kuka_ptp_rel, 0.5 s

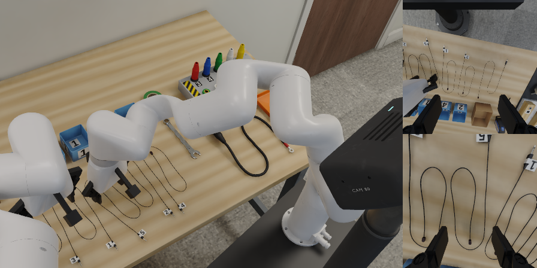R joints 58 25 -18 105 10 51 -150, 474 42 49, 0 0 -100, -9 100 0, 72. L joints 69 -30 -43 126 -20 78 -146, 421 232 230, 0 0 -100, 0 100 0, 89. Camera -112 459 1193, 38 -50 -78, -71 -70 11

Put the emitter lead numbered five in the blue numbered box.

R: PTP_REL {A1 -1.13, A2 3.05, A3 1.24, A4 0.58, A5 0.96, A6 -3.61, A7 -0.73}
L: PTP_REL {A1 -0.01, A2 -0.03, A3 0.07, A4 0.03, A5 0.01, A6 0.01, A7 0.06}
